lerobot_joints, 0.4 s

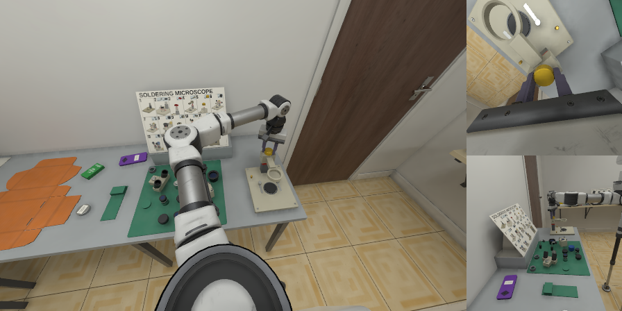R joints -19 94 89 89 86 91 137, 747 -243 169, 0 0 -100, 46 89 0, 36. Torso joints 628. Base. Camera 250 -11 671, 69 -9 -72, -13 -99 0
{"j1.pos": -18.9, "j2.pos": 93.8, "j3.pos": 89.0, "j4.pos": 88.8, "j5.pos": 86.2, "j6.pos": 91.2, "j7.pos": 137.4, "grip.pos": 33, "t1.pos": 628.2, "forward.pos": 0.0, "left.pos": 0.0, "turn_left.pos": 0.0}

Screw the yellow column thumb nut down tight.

{"j1.pos": -18.8, "j2.pos": 93.9, "j3.pos": 88.9, "j4.pos": 88.7, "j5.pos": 86.1, "j6.pos": 91.3, "j7.pos": 137.5, "grip.pos": 45, "t1.pos": 628.3, "forward.pos": 0.0, "left.pos": 0.2, "turn_left.pos": 0.0}
